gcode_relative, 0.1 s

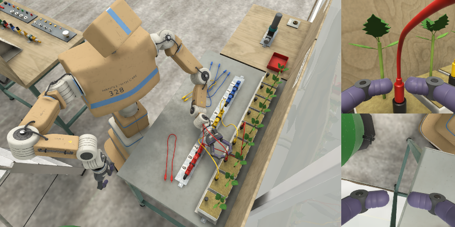R 382 -311 1014, 4 0 -100, -55 83 -3, 19, tips 0 -18 130, 0 18 130. L 636 212 987, 99 -15 0, -15 -99 1, 12, tips 0 15 129, 0 -13 130. Base. Camera 795 -265 2083, -41 32 -85, 61 79 0

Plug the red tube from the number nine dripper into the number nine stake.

T1 G91 G1 X5.6 Y5.4 Z-6.9 A0.4 B0.3 C-11.1 S18.6
T2 G91 G1 X-15.1 Y9.0 Z11.5 A0.4 B1.9 C-1.3 S22.3
